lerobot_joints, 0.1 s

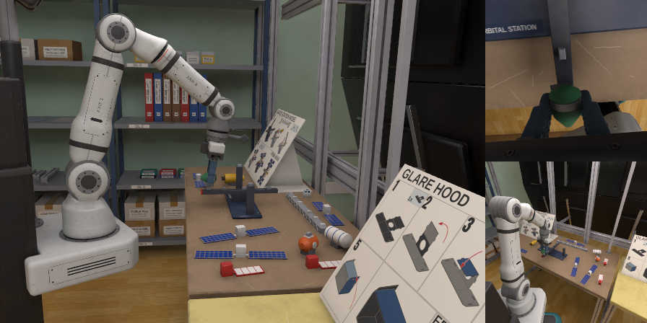R joints 14 8 122 4 59 13, 421 -75 91, -13 9 -99, -49 -87 -1, 32. Torso joints 357. Base. Camera -297 -1170 429, 60 77 -21, 79 -61 2
{"j1.pos": 13.8, "j2.pos": 8.0, "j3.pos": 121.5, "j4.pos": 3.8, "j5.pos": 59.3, "j6.pos": 13.2, "grip.pos": 29, "t1.pos": 356.9, "forward.pos": 0.0, "left.pos": 0.0, "turn_left.pos": 0.0}

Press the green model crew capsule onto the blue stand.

{"j1.pos": 13.2, "j2.pos": 7.4, "j3.pos": 122.5, "j4.pos": 3.9, "j5.pos": 58.9, "j6.pos": 13.7, "grip.pos": 0, "t1.pos": 357.1, "forward.pos": 0.0, "left.pos": 0.0, "turn_left.pos": 0.0}
